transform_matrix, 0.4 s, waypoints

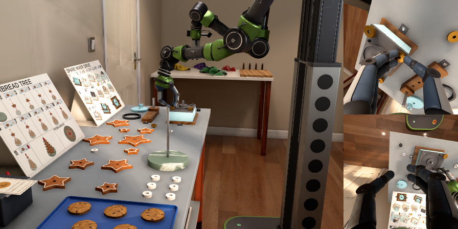R 413 -295 1150, 3 -1 -100, -11 99 -2, 27, tips 0 -23 145, 12 21 146, -12 21 146. L 524 -56 939, -29 -12 -95, 87 38 -31, 11, tips 0 14 145, 12 -14 147, -12 -13 146. Base. Camera 444 1555 1302, 5 -97 -25, -100 -5 1
right matrix: -0.994 -0.108 0.027 0.413 -0.108 0.994 -0.012 -0.295 -0.025 -0.015 -1.000 1.150; gripper: 0.027; thumb: 0.000 -0.023 0.145; index: 0.012 0.021 0.146; middle: -0.012 0.021 0.146
left matrix: -0.402 0.869 -0.287 0.524 0.916 0.384 -0.119 -0.056 0.007 -0.311 -0.950 0.939; gripper: 0.011; thumb: 0.000 0.014 0.145; index: 0.012 -0.014 0.147; middle: -0.012 -0.013 0.146
base: 0.000 0.000 0.000

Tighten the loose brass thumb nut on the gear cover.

right matrix: -0.994 -0.108 0.021 0.412 -0.108 0.994 -0.007 -0.295 -0.020 -0.009 -1.000 1.150
left matrix: 0.381 0.882 -0.279 0.524 0.925 -0.363 0.115 -0.061 0.000 -0.302 -0.953 0.939; gripper: 0.000; thumb: 0.000 0.002 0.141; index: 0.012 -0.004 0.143; middle: -0.012 -0.006 0.144
